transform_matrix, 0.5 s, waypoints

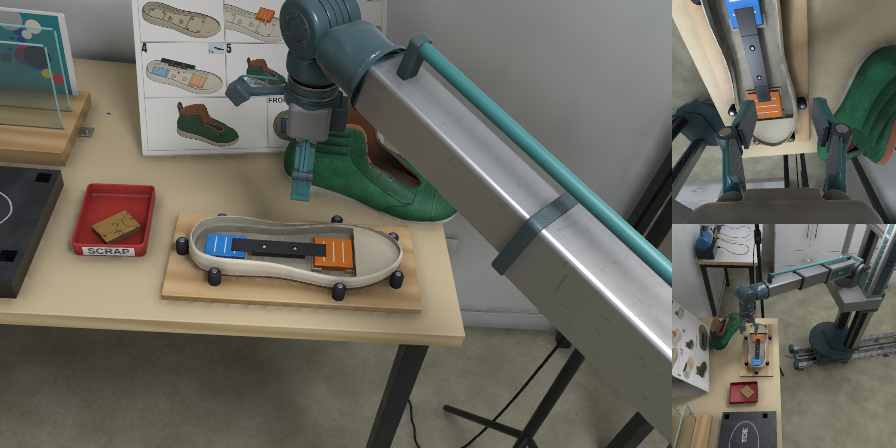R 777 437 937, 0 0 -100, 97 -25 0, 58. Camera 117 595 1509, 68 -22 -69, -20 -97 12
matrix: 0.248 0.969 0.001 0.777 0.969 -0.248 0.001 0.437 0.001 0.000 -1.000 0.937; gripper: 0.058

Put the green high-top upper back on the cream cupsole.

matrix: 0.392 0.920 0.000 0.868 0.920 -0.392 0.003 0.352 0.003 -0.001 -1.000 0.979; gripper: 0.096
